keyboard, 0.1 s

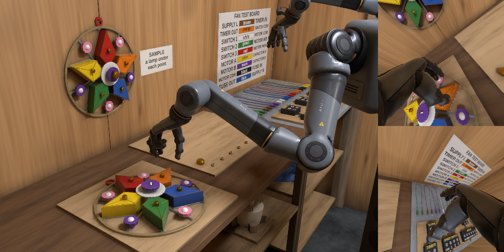R 383 243 1569, 0 100 0, -30 0 95, 96, tips 17 -13 122, 29 106 123, 6 107 125, -18 107 121. L -63 476 999, 5 100 -4, 87 -6 -49, 51, tips 17 -15 124, 27 -82 125, 6 -83 125, -13 -40 66. Base. Camera 586, 0 36 93, 100 0 0

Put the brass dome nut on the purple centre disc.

L> d13 w19 e2 j1 x11 thumb 0 -1 0 index 0 -2 0 middle 0 2 0
